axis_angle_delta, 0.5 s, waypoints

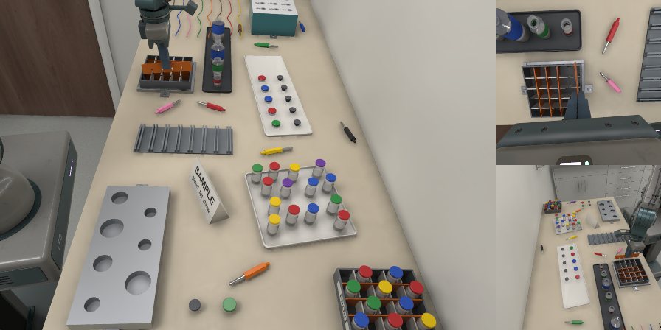R 412 364 82, 9 -1 -100, -12 -99 0, 1. Camera 403 -495 587, 20 66 -72, 97 -22 7

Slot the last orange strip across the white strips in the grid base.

position: -0.2 2.2 -1.3; rotation: 0.09 -0.12 -0.99 3.5; gripper: 0.0
